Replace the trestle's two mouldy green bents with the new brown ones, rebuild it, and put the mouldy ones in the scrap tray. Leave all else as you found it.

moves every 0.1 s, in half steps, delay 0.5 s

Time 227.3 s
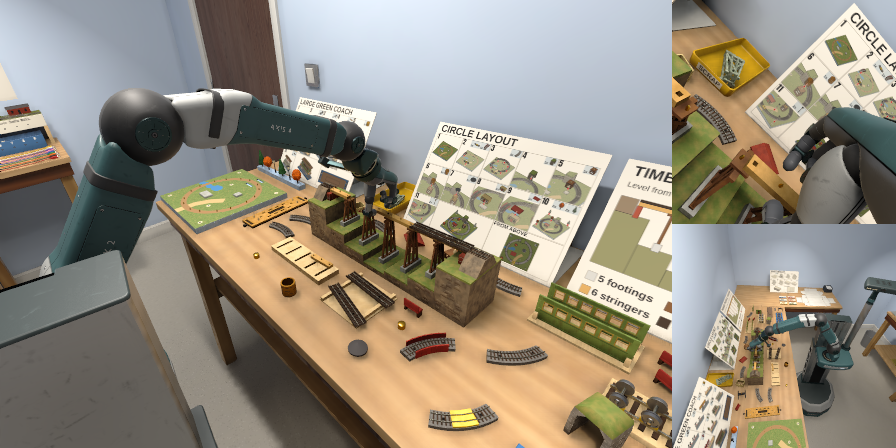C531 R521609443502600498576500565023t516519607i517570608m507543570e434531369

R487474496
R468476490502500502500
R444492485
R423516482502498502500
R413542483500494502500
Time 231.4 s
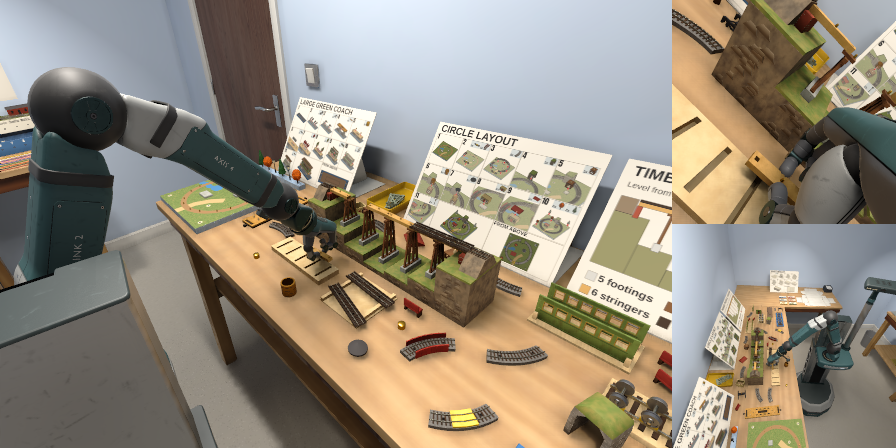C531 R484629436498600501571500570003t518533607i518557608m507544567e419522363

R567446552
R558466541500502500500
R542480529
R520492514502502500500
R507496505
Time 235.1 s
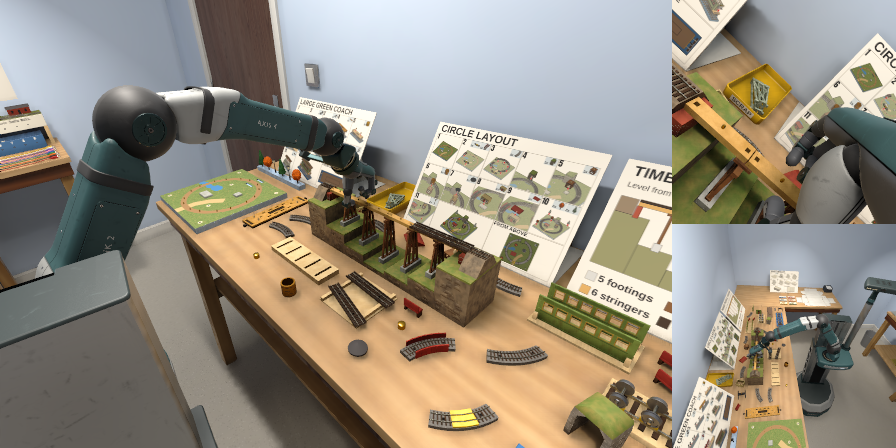C531 R508609456498600502574499567022t517521606i517573608m506544574e430530373

R484504421500512502500
R479526404502514502500
R479544398502516502500
R479554400500516502500
R481560404500516502500
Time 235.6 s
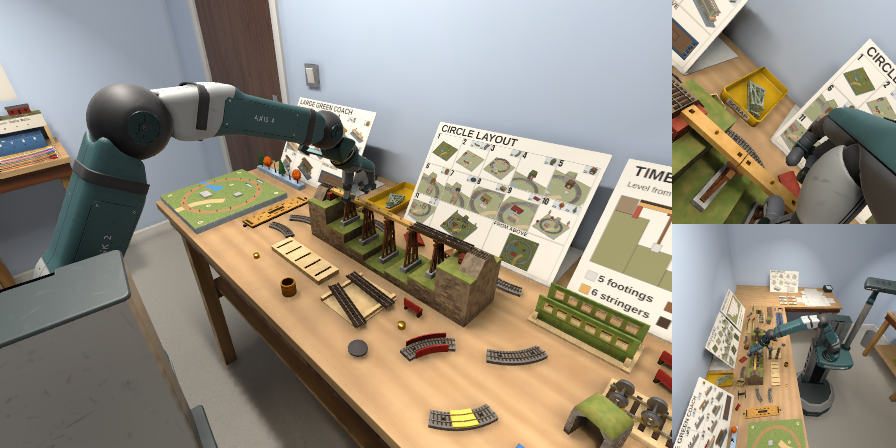C531 R507604451498600503575499566022t517521606i517573608m506544574e427527369

R481564404500518502500
R482568406502518504500
R482570408502520502500
R485568413502520502500
R486564419502518502500
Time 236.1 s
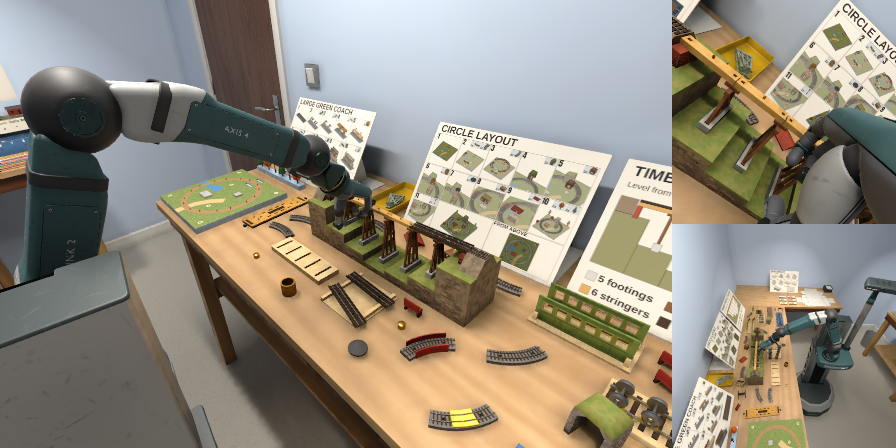C531 R502613428498600505583499556022t517521606i517573608m506544574e419521357

R490552437502516502500
R494536454502512502500
R499518476
hold
hold
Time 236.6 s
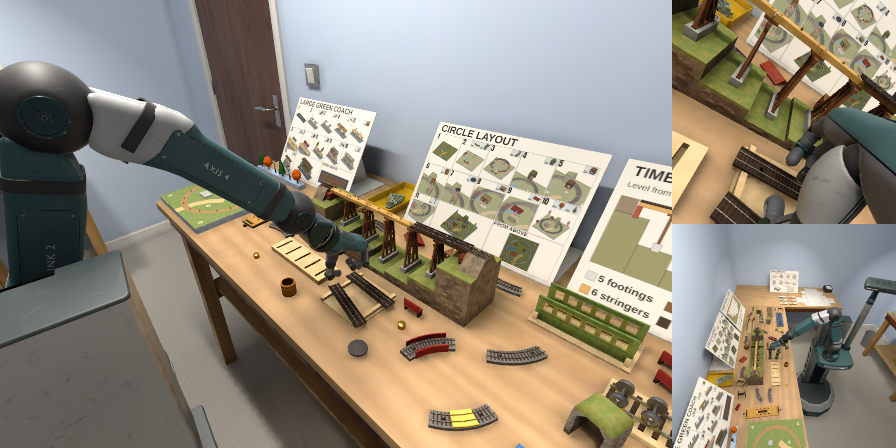C531 R498631405497600508591499541022t517521606i517573608m506544574e418520352

R500500498
R500502498
R500510498
R500518498500500502500
R498514498
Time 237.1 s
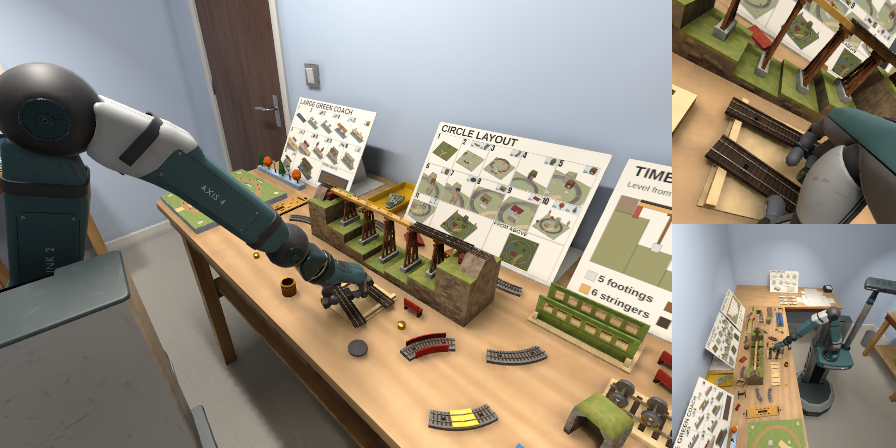C531 R496638397497599510594500534022t517521606i517573608m506544574e420520352

R500504498500500500500
hold
R500500500
Rt500505500i501495500
R500502500
Ri500495500
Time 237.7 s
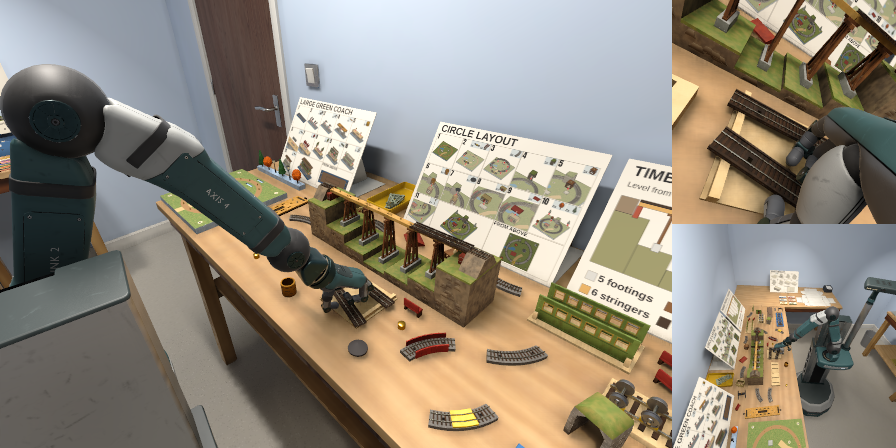C531 R496640397496600509594500534022t517521606i517573608m506544574e421521352

R500502500i500495500
Rt500501500i500495500
Rt500502500i500495500
Rt500499500i500499500
Rt500501499i500498498m500500498
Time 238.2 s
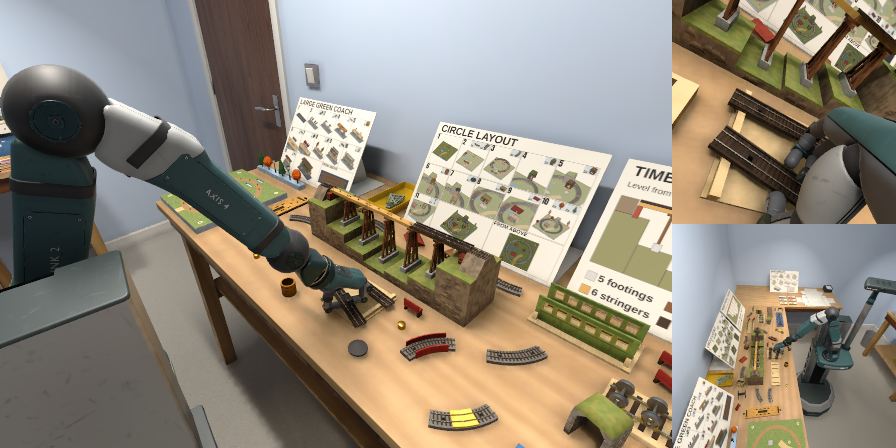C531 R496640397497600509594500534015t517526606i517568608m506544574e422521353

Rt501504498i501496497m500500497
Rm500500497
Rt500505499i501495499m500500497
Ri501494499m500500497
R500494500m500500497
R500488500t500504498m500500497
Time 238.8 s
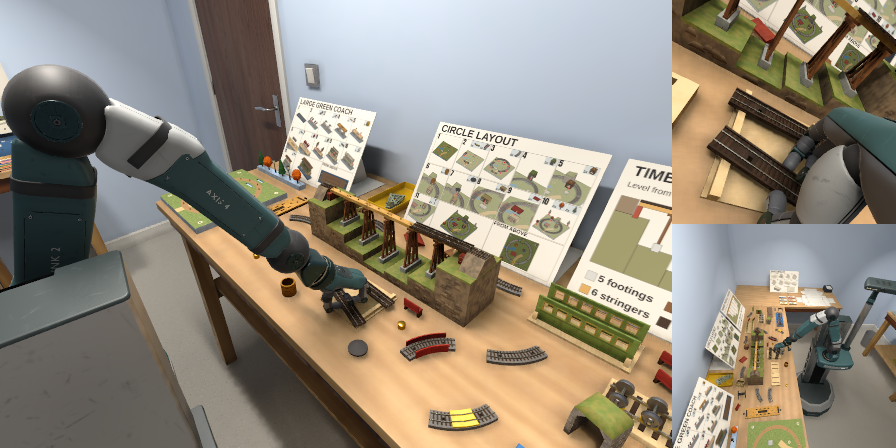C531 R496641397496600509594500534013t517526606i518564607m506544573e422521353

R500480500
R500472502i501494497m500500497
R502464512500498500500
R504456528500496500500m500500497
R505448552500490500500
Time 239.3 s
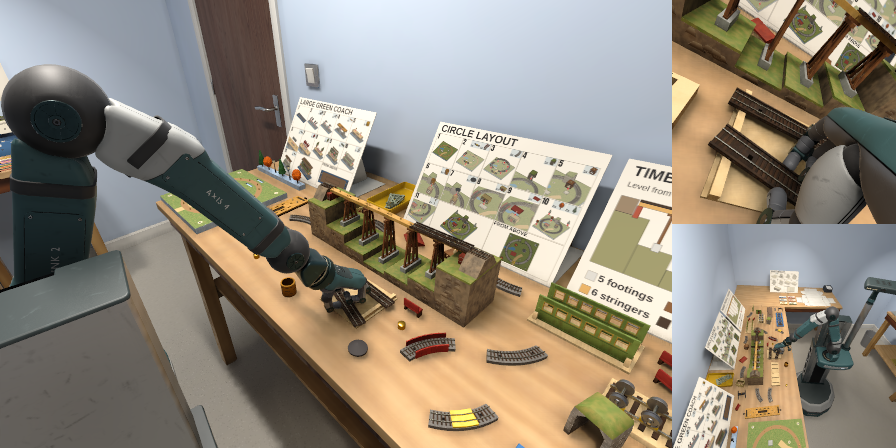C531 R496640397496600509594500534011t518528606i518564608m506544568e421521352

R505440572502488500500
R507440586502486502500m500501499
R508444592500486502500
R506450596500484500500
R507452598502486500500
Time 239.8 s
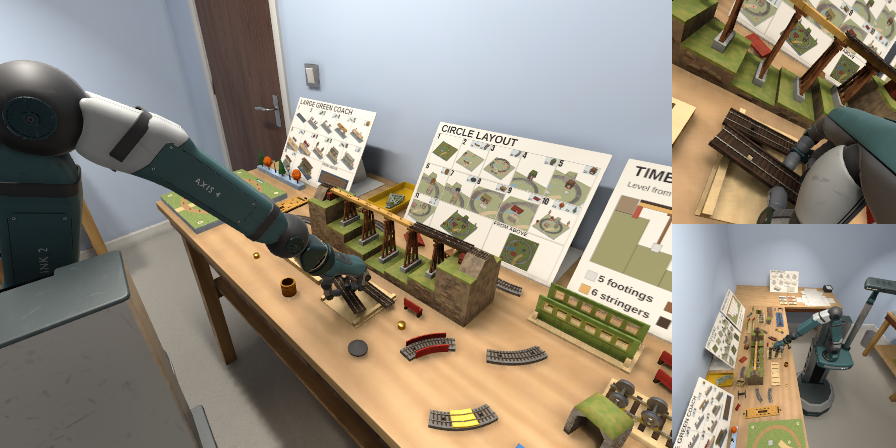C531 R497631401496599509593500536011t518529606i518564608m507544564e416519351

R507456600502486500500
R507458600502488500500
R507462602502488500500
R509466602502488500500
R511472597502490500500
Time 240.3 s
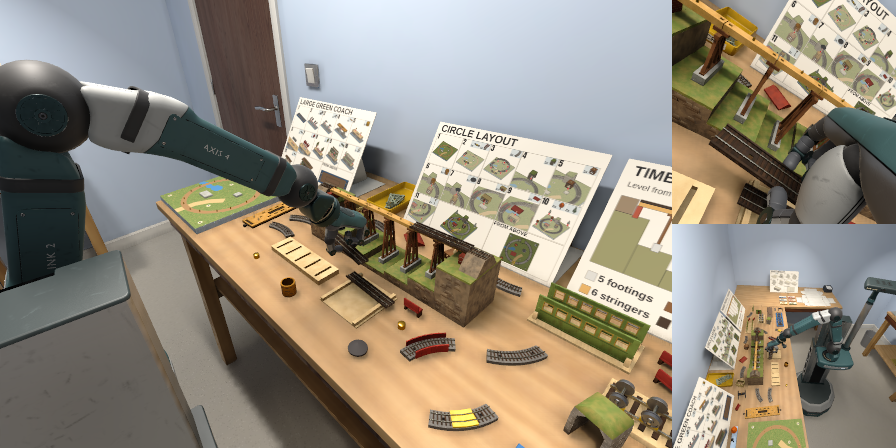C531 R498616423494599509587501549011t518529606i518565608m506545563e417520356

R510478590502492500500
R507486570502494500500
R506494550
R503498526
R499498508502500500500
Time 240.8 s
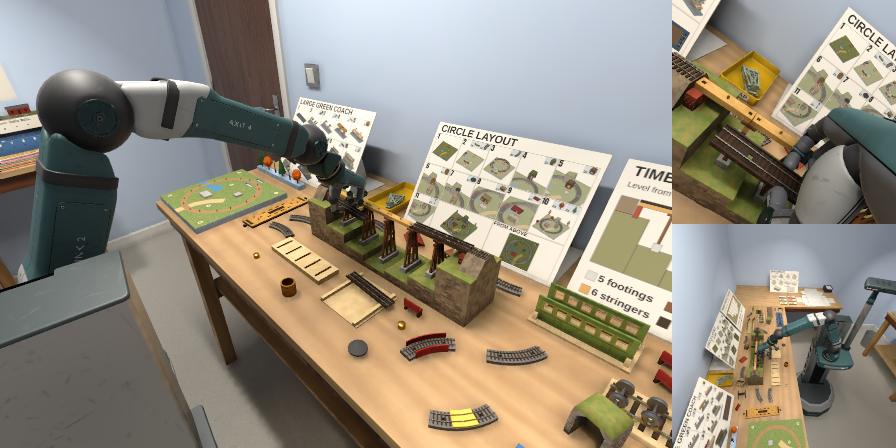C531 R501606449493599509581501558011t518529606i518565608m506545563e424526367

hold
hold
R500510500
R498520500
R498520498
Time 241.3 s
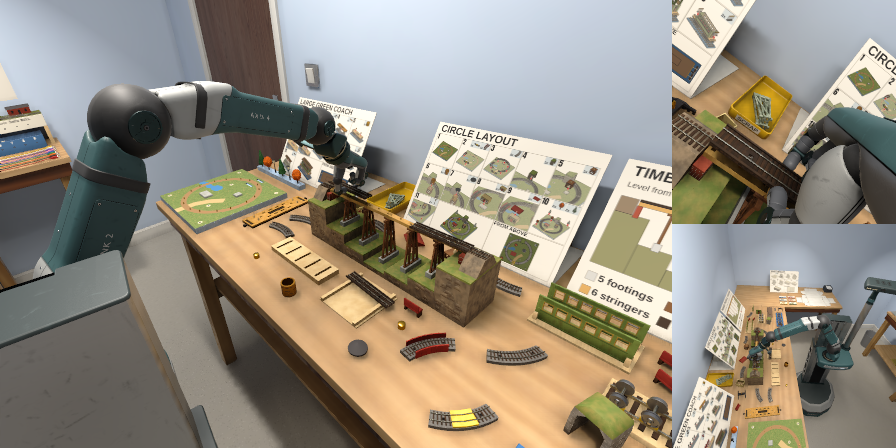C531 R503604462492599510579501561011t518529606i518565608m506545563e428530374

R498512498
R500508500
hold
R500504500
hold
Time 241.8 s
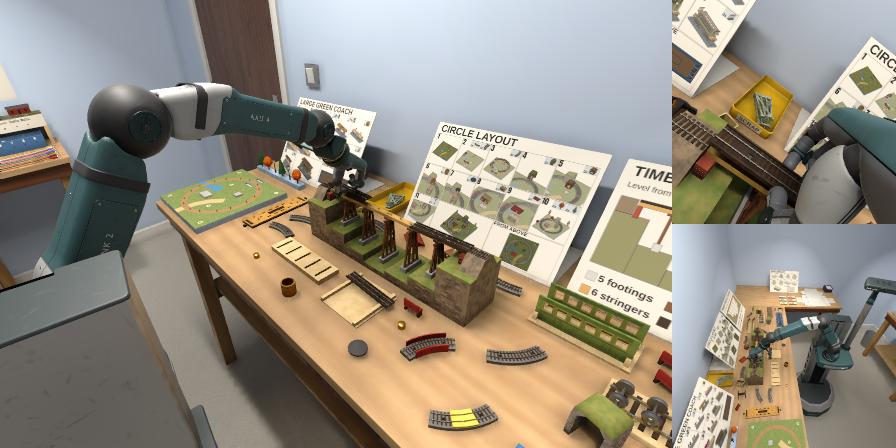C531 R502606462492599510579500561011t518529606i518565608m506545563e428530374

hold
hold
R500502500
R500504500
hold
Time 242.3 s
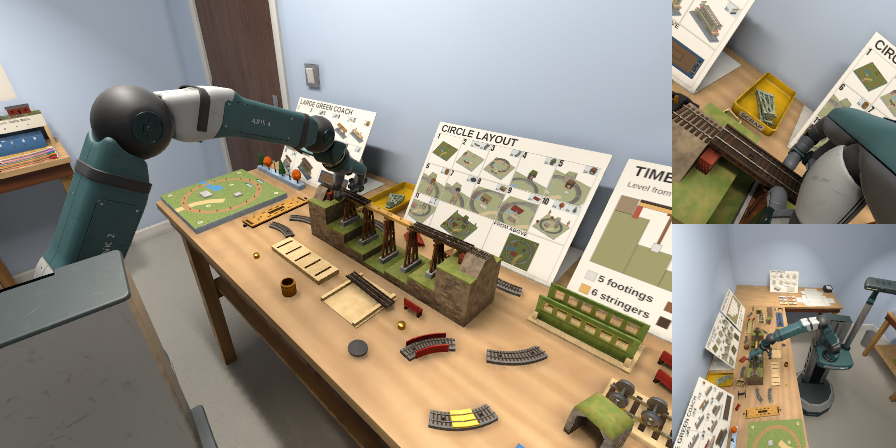C531 R502608462492599510579500561011t518529606i518565608m506545563e428530374

hold
hold
Rt500501500i501496499
R500502500t500499500i500499500
Rt500498500i500502500
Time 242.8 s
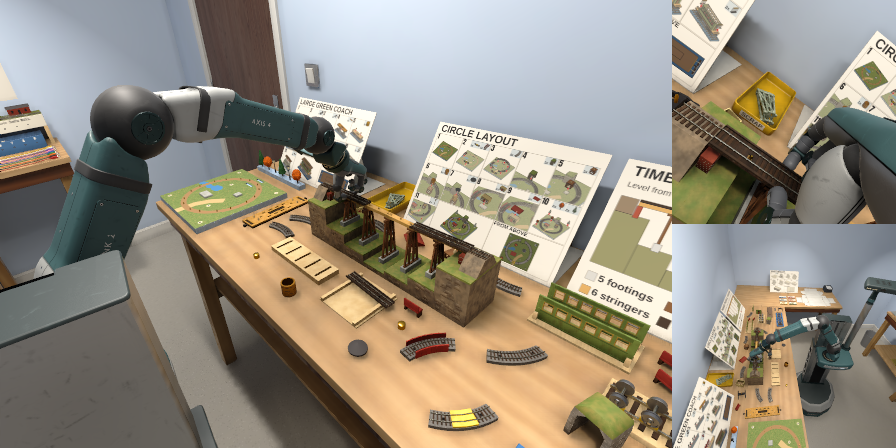C531 R502608462492599510579500561011t518529606i518564608m506545563e428530374

Rt499496501i499504500
Rt499493501i499508499m500499503
Rt499493500m500499507
Rt499497499m500498507
Ri500501500m500500506
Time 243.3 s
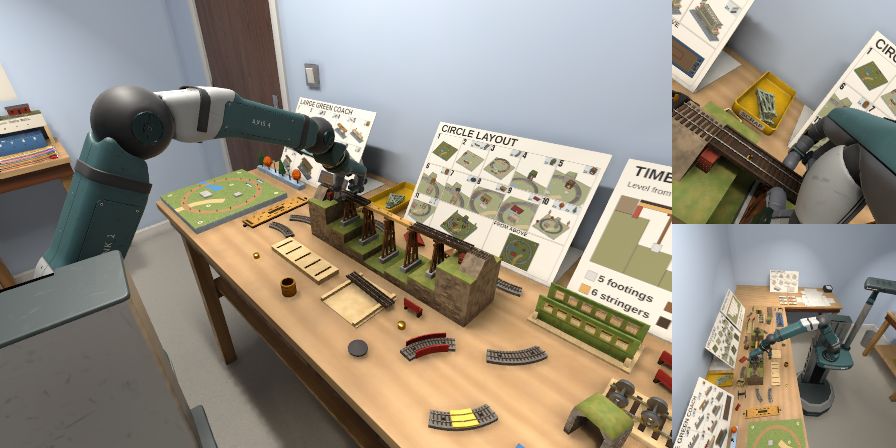C531 R502608462492599510579500561013t518527606i518566608m506545563e429530374

R500498500m500500505
R500496500
R500488500
R500478500
R498470488
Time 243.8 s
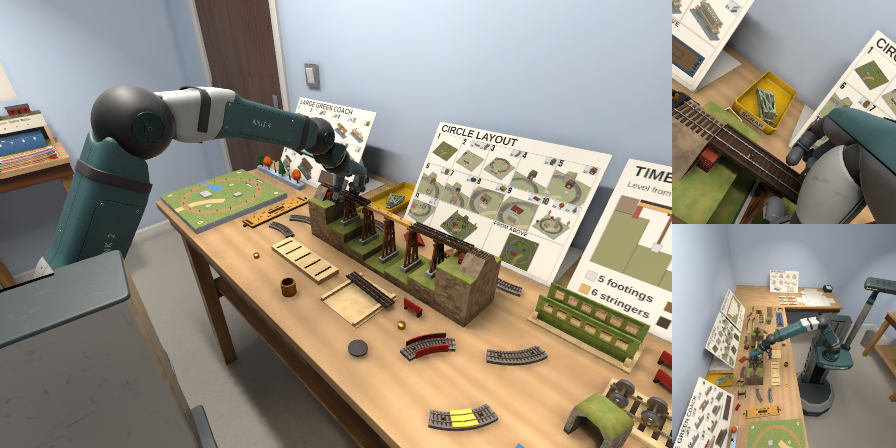C531 R502609462492599510579500561023t516521606i517573607m506543570e429530374

R498468466500504500500
R500480437500506500500
R503502411498508498500
R505526399496508499500
R509544400494508497500
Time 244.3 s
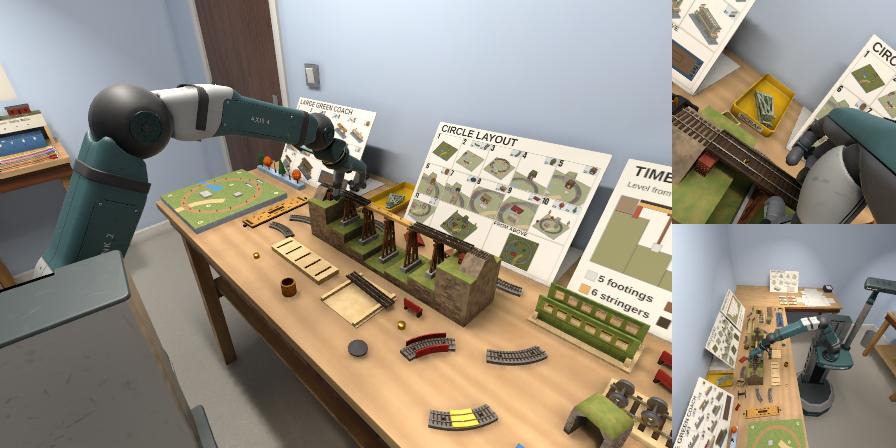C531 R502605461492599510579500561022t516521606i517573607m506543574e427529373

R512558404494506497500
R514566407494506497500
R515570409491504495500
R515574415489502495500
R516578421489500495500
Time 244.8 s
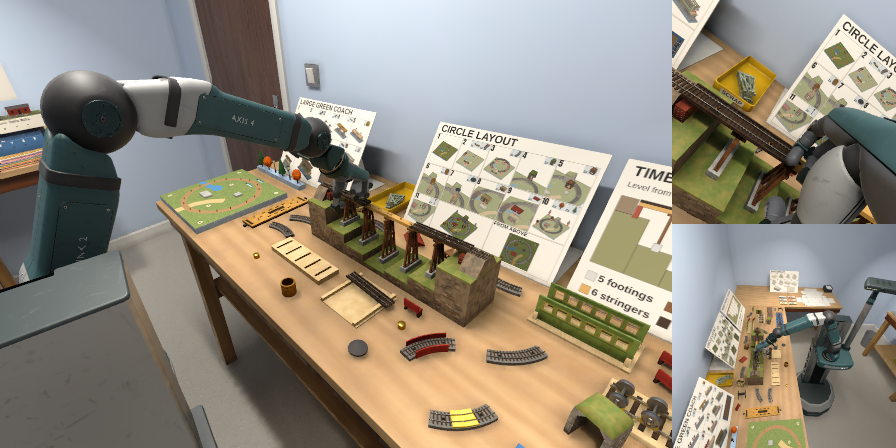C531 R503607440495599509583500555022t516521606i517573607m506543574e422523362

R517578429489498493500
R516568439489496493500
R512552456491494495500
R509530475494496497500
R504512487
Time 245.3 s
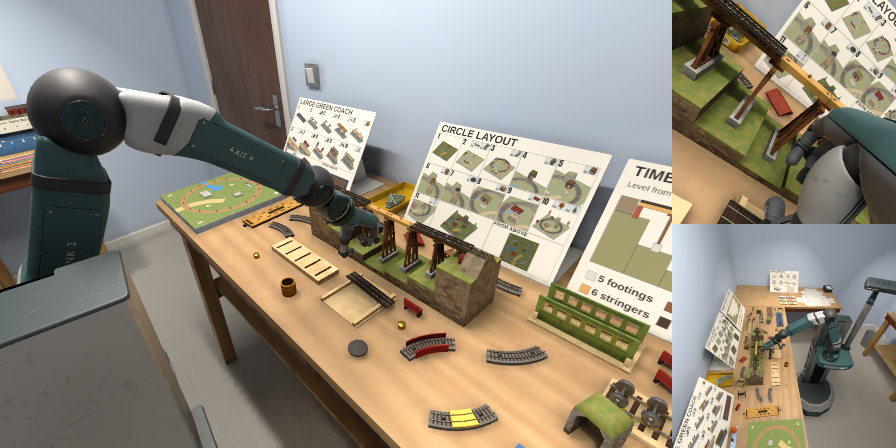C531 R507626418499600502585500553022t516521606i517573607m506543574e425523358

hold
hold
hold
hold
R500510498
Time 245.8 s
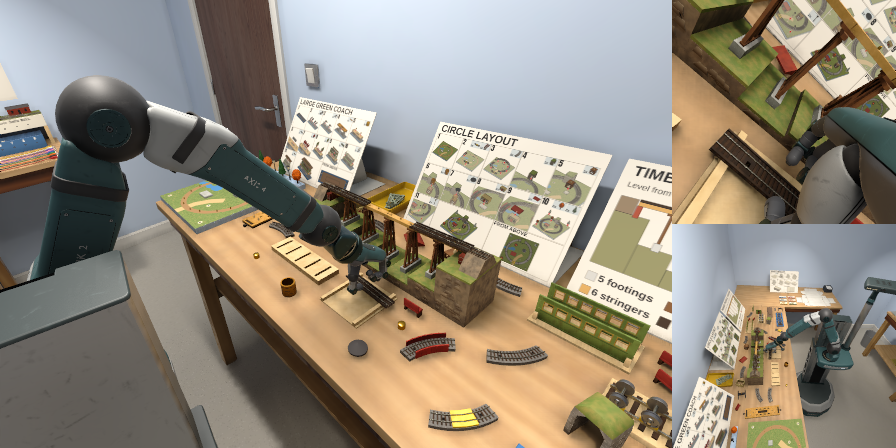C531 R510637408503600495583500556022t516521606i517573607m506543574e430525359

R502518498
R502516498
hold
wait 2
R498502500500498498500t501505500i500495500
R498504500
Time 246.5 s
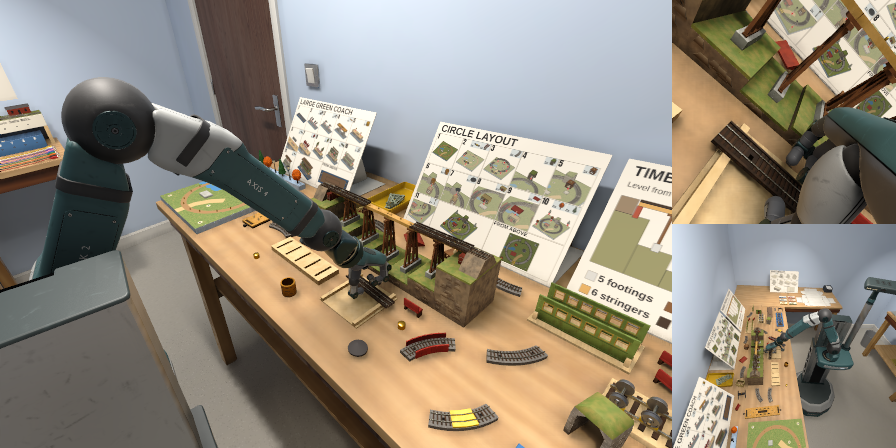C531 R510640408503600495583500556022t516521606i517573607m506543574e431526359

R498502500500500500500i501495500
Rt500502500i500495500
R500500500i500495500
Rt500502500i500495500
Rt500499500i500499500
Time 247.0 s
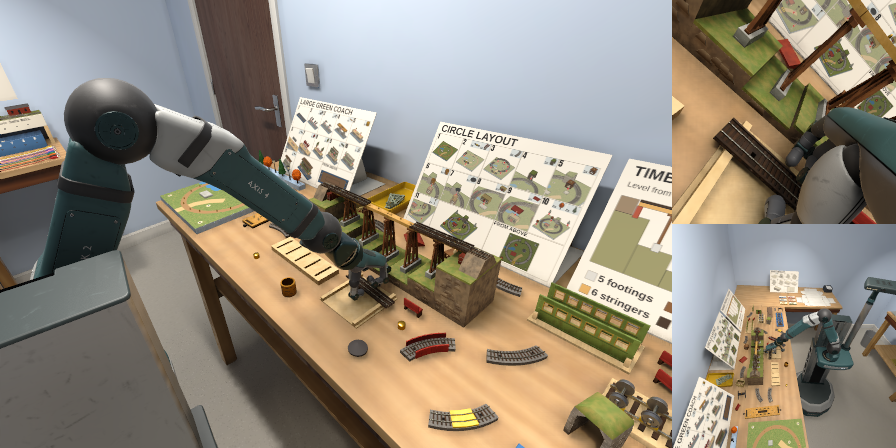C531 R510640407504600495583500556017t517524606i517569607m506543574e431526359

Rt500501499i500499499m500500499
Rt501503498i501497498m500500497
Rt501505498i501496498
Rm500500497
R500494500t500504499i501494498m500500497
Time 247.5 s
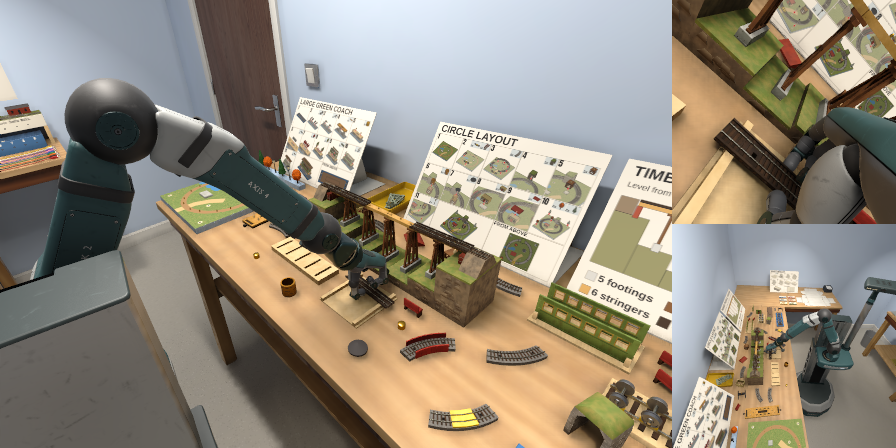C531 R510641407503600495583500556013t517526607i518564608m507543574e431526359

R500488500t500504499m500500497
R500480500m500500497
R500472502i501493498m500500497
R503462506
R506452511500498500500m500500497
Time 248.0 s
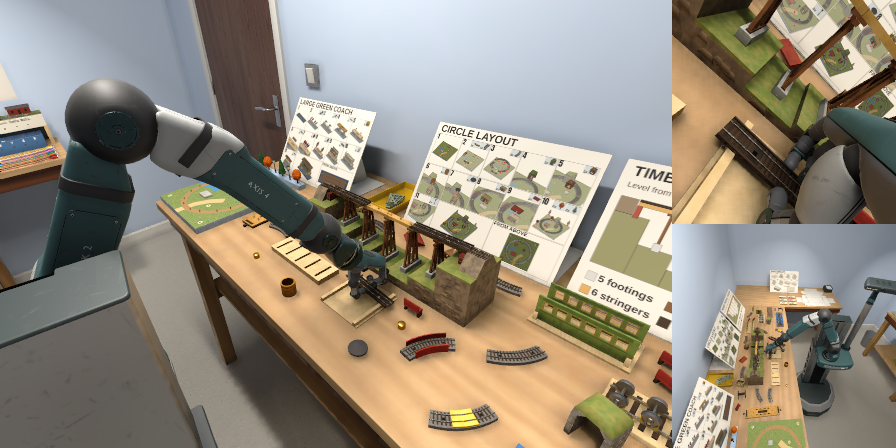C531 R510640407503600495583500556011t518528606i518564607m507543570e431526359

R511436523
R516424532500496500500
R522418542500496500500m500501499
R525420549500496502500
R530426559502496502500
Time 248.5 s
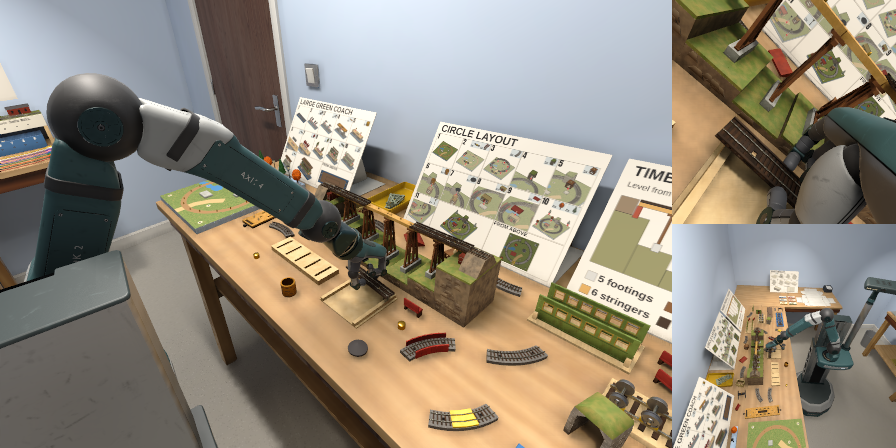C531 R510632409503600495583500556010t518528606i518564608m507543565e427524357

R535436564502494500500
R536452564500494500500
R536466562500494500500
R531482550
R523492535502498500500
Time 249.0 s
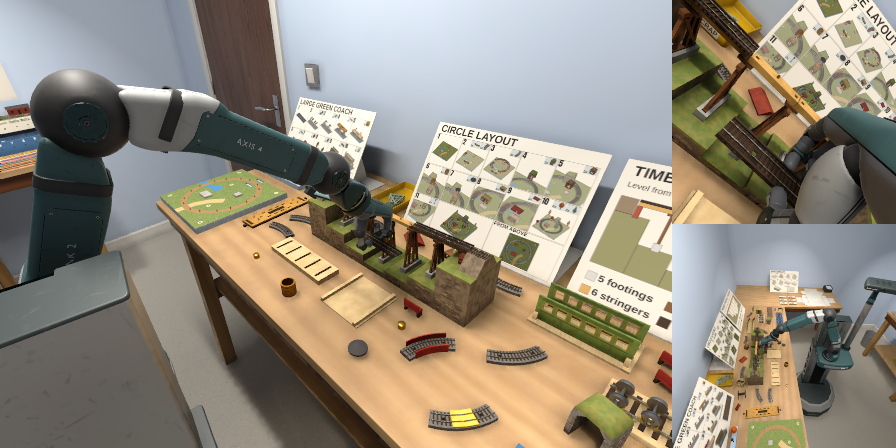C531 R516611420503600496580500559011t518529606i518564608m507544563e425523358

R512498519
R503500508
hold
hold
R500510500500498498500
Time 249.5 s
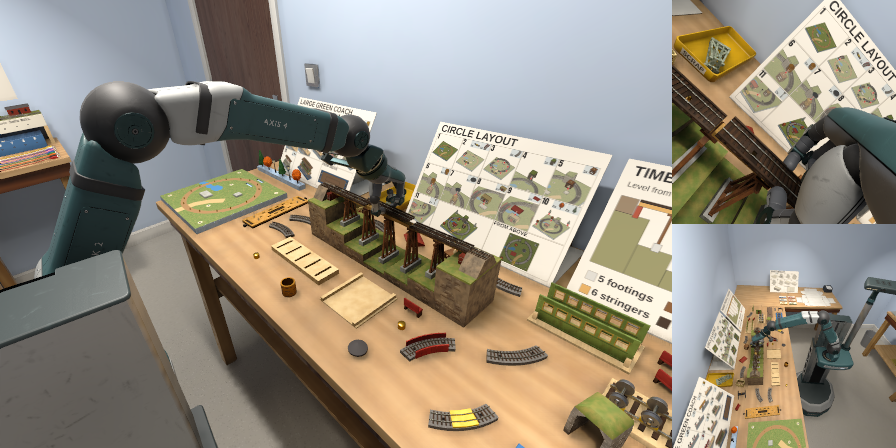C531 R524604434502600496578501563011t518529606i518564608m507544563e433529365

R500518500
R498518500
R500512500
R500508500
R500506500
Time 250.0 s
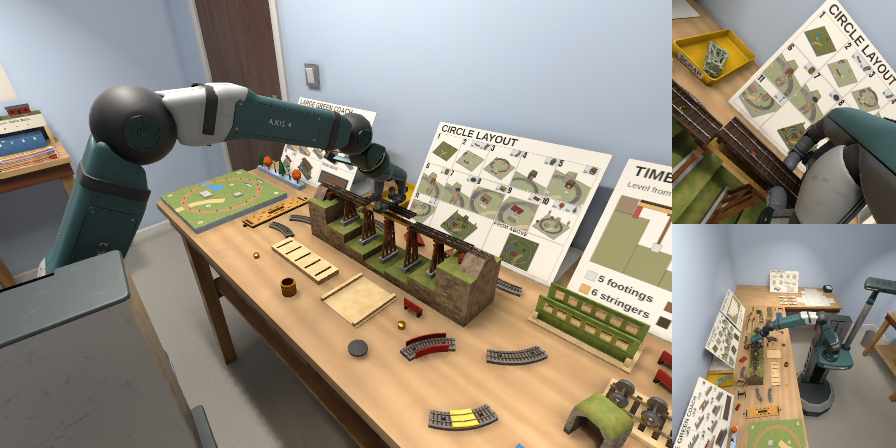C531 R525604435503600496578500563011t518529606i518564608m507544563e433529366

R500504500
hold
hold
hold
R500502498
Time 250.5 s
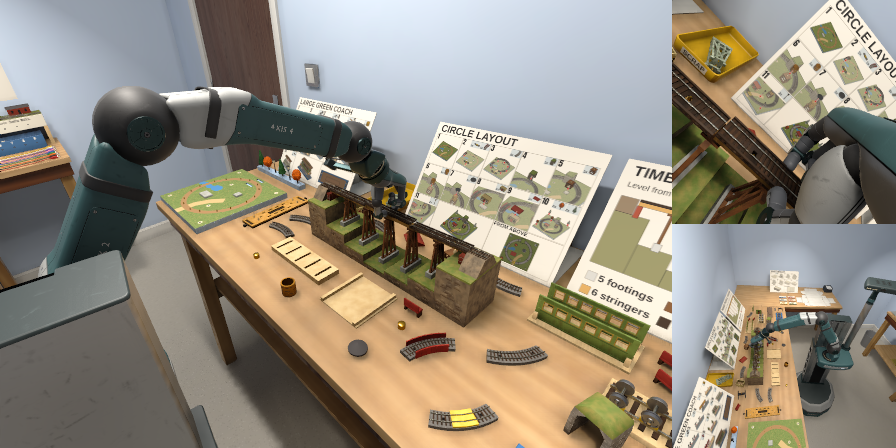C531 R525607435504600496577500563011t518529606i518564608m507544563e434530366

R500504498
hold
hold
R500500500
hold
Rt499502499i501495497
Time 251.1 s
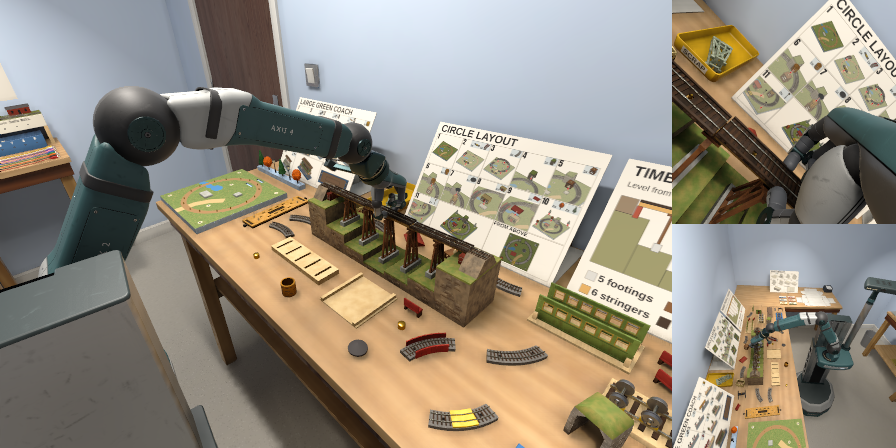C531 R525608435504600496577500563011t518529606i518564608m507544563e434530366

Rt500501500i500498499
Rt500499500i500501500
Rt500496501i500503500
R500502500t500494501i500505500
Rt499488500i499512499m500499505
Rt498492499i499509499m500499507
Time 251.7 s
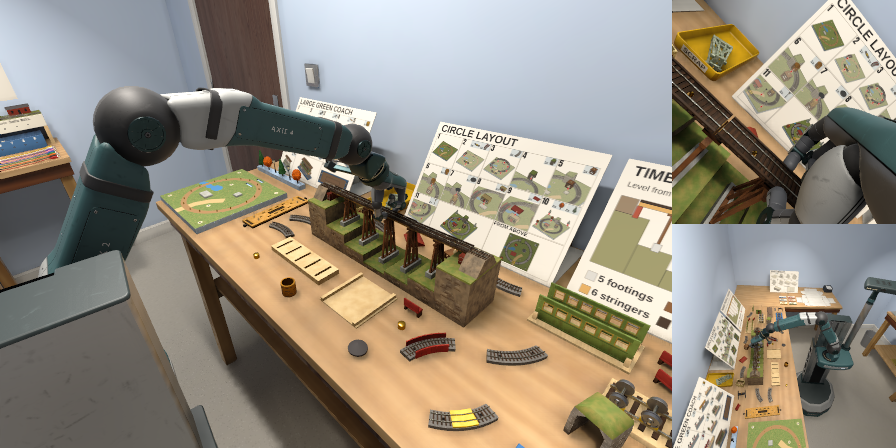C531 R525608435504600496577500563011t518528607i518565608m507544563e434530366

Ri499505500m500499507
R500498500t499500499m500500506
R500496500
R500492500
R500484500
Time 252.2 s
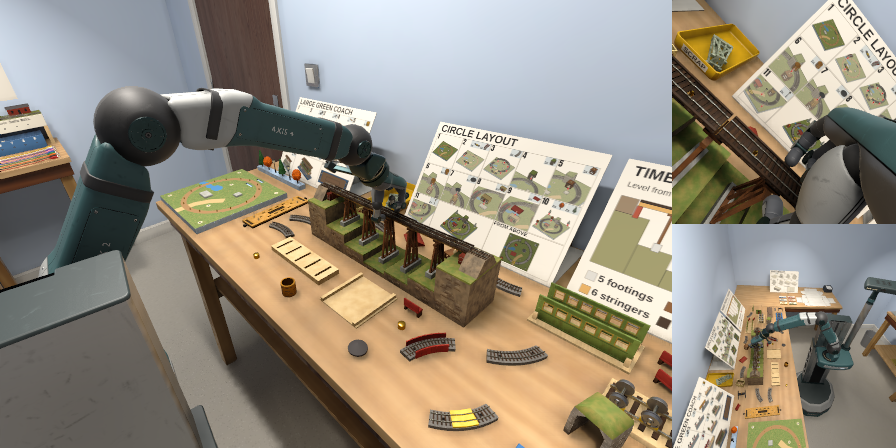C531 R525609435504600496577500563027t517518607i517576607m507543568e434530366

R500472498m500500501
R493456493
R486442486500502502500
R476422473502506502500
R469408464502506502500
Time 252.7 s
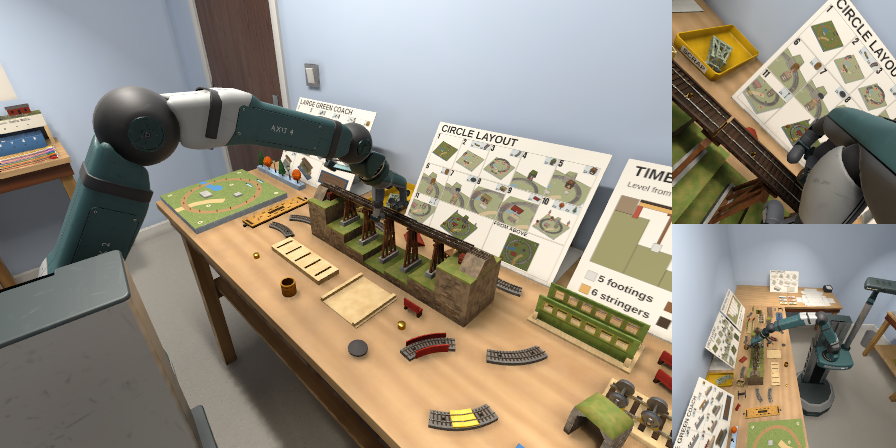C531 R525607435504600496577499563027t516518606i516577608m507543573e434530366

R460402455502506502500
R455406451502508504500
R455414449502508504500
R457422451502508504500
R465440460502508504500
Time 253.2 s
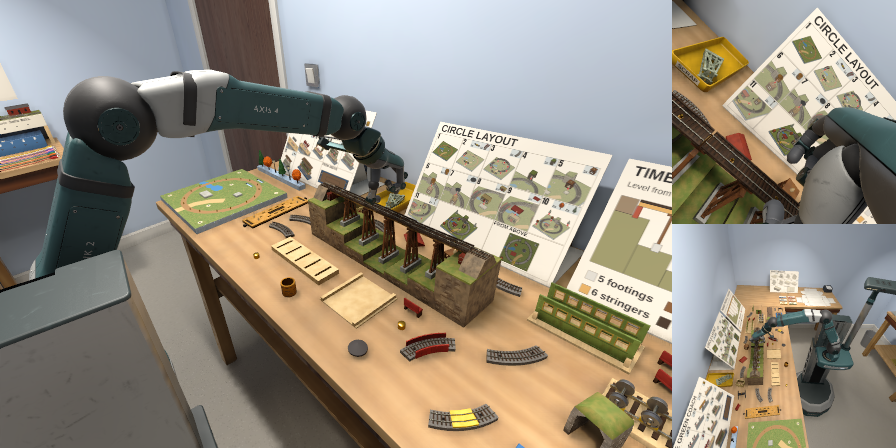C531 R520590430503600498579499561027t516518606i516577608m507543574e426524360

R474460471
R488480483
hold
hold
hold
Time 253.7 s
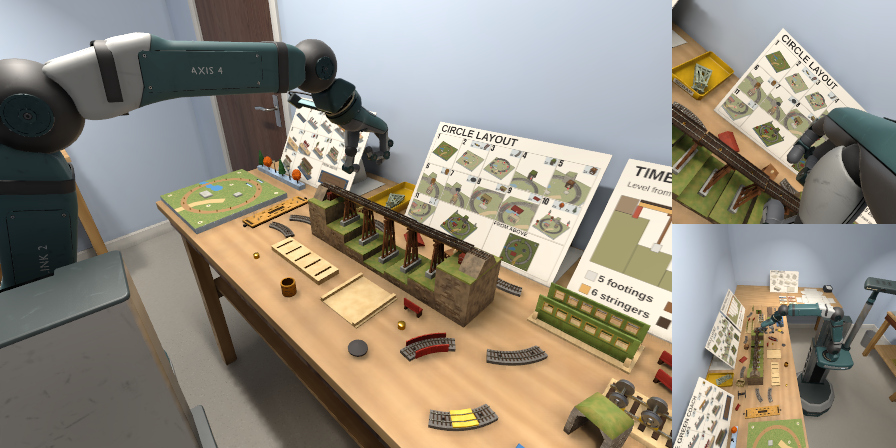C531 R509568417501600500583499555027t516518606i516577608m507543574e413518350

R502500500500500500500
hold
R502500500
hold
hold
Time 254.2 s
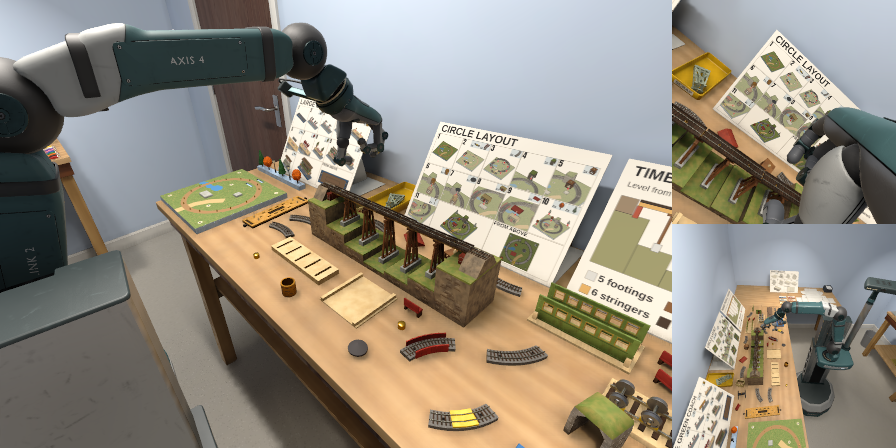C531 R508566415500600500584500554027t516518606i516577608m507543574e411518349

hold
hold
hold
hold
hold
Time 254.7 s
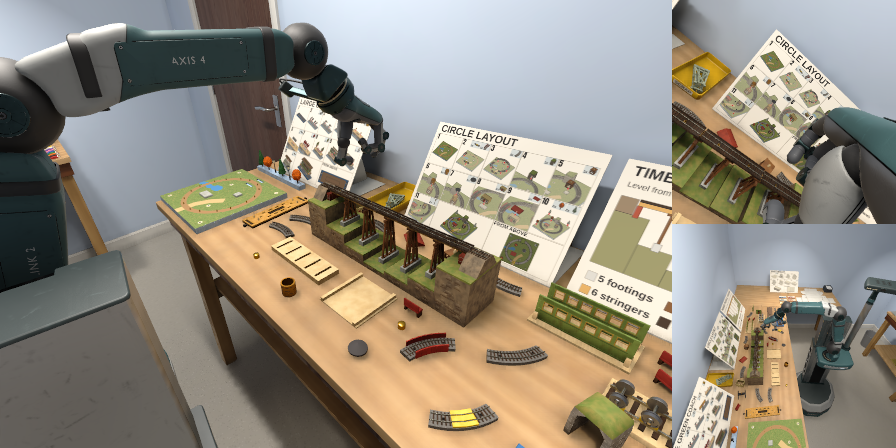C531 R508566415500600500584500554027t516518606i516577608m507543574e411518349

hold
hold
hold
hold
hold
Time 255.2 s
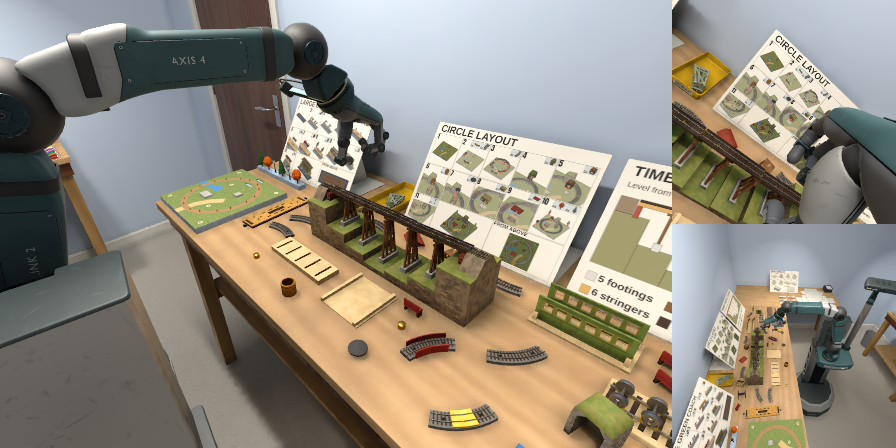C531 R508566415500600500584500554027t516518606i516577608m507543574e411518349

done
